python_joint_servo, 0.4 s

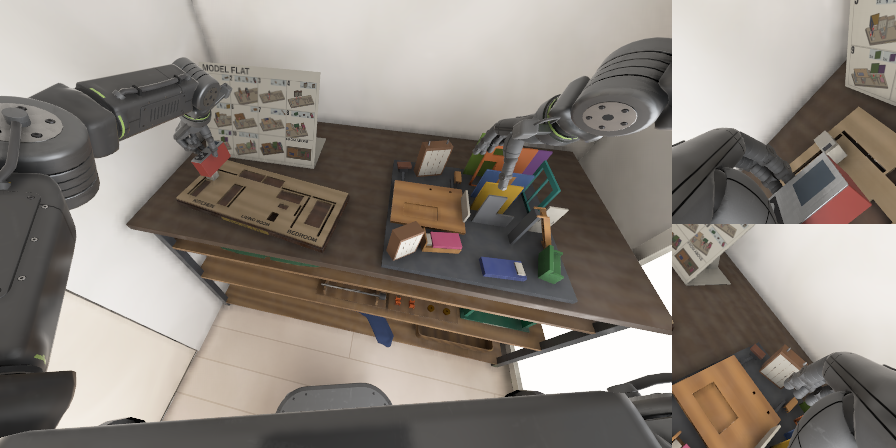R joints -9 132 5 123 92 -35 52, 476 -310 291, 0 0 -100, 100 0 0, 81, tips 13 -10 103, 18 89 104, 3 90 105, -11 90 102, -24 88 86. L joints 101 23 -120 46 84 -76 93, 694 301 189, -1 -12 -99, -40 -91 11, 28, tips 13 -18 104, 21 -58 106, 5 -59 105, -8 -34 48, -18 -35 43. Torso joints 704. Base. Camera 129 -5 586, 61 -3 -79, -6 -100 0
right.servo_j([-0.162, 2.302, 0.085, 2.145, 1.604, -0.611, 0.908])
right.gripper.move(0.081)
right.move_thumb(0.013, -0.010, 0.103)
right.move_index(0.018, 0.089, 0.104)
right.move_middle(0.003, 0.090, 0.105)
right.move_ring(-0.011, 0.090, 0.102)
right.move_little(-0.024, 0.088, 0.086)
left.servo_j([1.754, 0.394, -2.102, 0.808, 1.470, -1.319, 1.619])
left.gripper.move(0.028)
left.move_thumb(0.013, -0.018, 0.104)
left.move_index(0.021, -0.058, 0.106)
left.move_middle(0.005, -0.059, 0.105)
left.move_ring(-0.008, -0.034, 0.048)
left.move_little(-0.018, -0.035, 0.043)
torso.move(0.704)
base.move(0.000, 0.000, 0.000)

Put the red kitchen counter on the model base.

right.servo_j([-0.162, 2.302, 0.085, 2.145, 1.605, -0.611, 0.907])
left.servo_j([1.623, 0.365, -2.098, 0.748, 1.421, -1.227, 1.665])
left.gripper.move(0.013)
left.move_thumb(0.014, -0.037, 0.099)
left.move_index(0.019, -0.048, 0.103)
left.move_middle(0.005, -0.050, 0.102)
left.move_ring(-0.008, -0.034, 0.047)
base.move(0.000, 0.000, 0.001)
